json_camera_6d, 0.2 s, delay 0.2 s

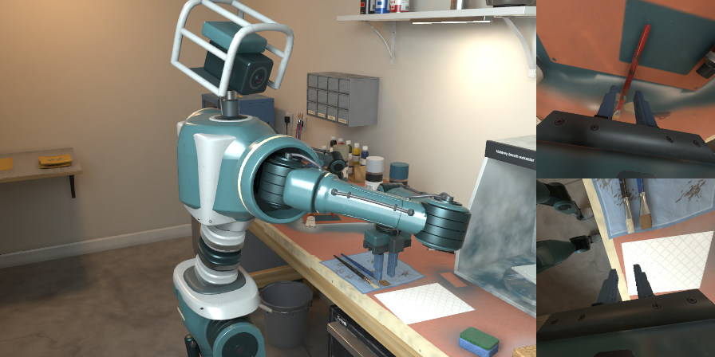R 293 238 1282, 0 95 33, 91 -13 40, 28. L 239 102 1961, -2 78 63, -100 1 -5, 30. Base. Camera 668, -1 -96 -28
{"right": {"position": [0.293, 0.238, 1.282], "rotation": [-0.419, -0.297, 0.858, 0.908, -0.134, 0.397], "gripper": 0.028}, "left": {"position": [0.239, 0.102, 1.961], "rotation": [0.045, 0.627, -0.778, -0.999, 0.014, -0.047], "gripper": 0.030}, "base": [0.000, 0.000, 0.000]}

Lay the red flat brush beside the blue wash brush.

{"right": {"position": [0.293, 0.238, 1.282], "rotation": [-0.419, -0.297, 0.858, 0.908, -0.134, 0.397], "gripper": 0.028}, "left": {"position": [0.239, 0.109, 1.964], "rotation": [0.045, 0.627, -0.778, -0.999, 0.013, -0.047], "gripper": 0.030}, "base": [0.000, 0.000, 0.000]}
